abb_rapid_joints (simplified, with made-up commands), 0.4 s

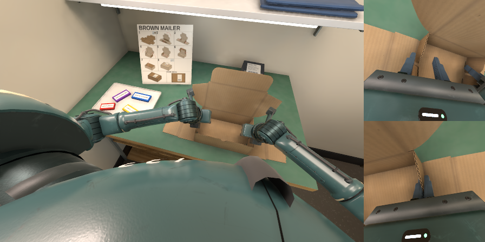R joints 43 29 -69 92 25 -66 54, 528 -103 18, 52 8 -85, 15 -99 0, 2. L joints 33 33 -59 109 18 -74 75, 486 112 59, 58 -11 -81, 15 -96 24, 44. Torso joints 449. Base. Head 24 53. Camera 93 31 568, 55 24 -80, 41 -91 0
T_ROB_R: MoveAbsJ [43.2,29.0,-69.1,92.5,25.1,-66.3,54.2], v10, fine, tool0;
T_ROB_R: g_MoveTo 2.4;
T_ROB_L: MoveAbsJ [32.6,33.2,-58.5,109.1,17.6,-73.8,74.7], v10, fine, tool0;
T_ROB_L: g_MoveTo 44.4;
Set_torso [448.8];
Set_base [0.0,0.0,0.0];
Set_head [24.1,53.4];

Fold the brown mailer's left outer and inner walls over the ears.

T_ROB_R: MoveAbsJ [42.1,28.4,-69.8,90.0,24.3,-65.1,54.7], v40, fine, tool0;
T_ROB_R: g_MoveTo 0.0;
T_ROB_L: MoveAbsJ [39.4,39.2,-55.6,114.7,33.2,-87.0,68.3], v200, fine, tool0;
T_ROB_L: g_MoveTo 11.5;
Set_torso [447.4];
Set_base [0.0,-0.1,0.0];
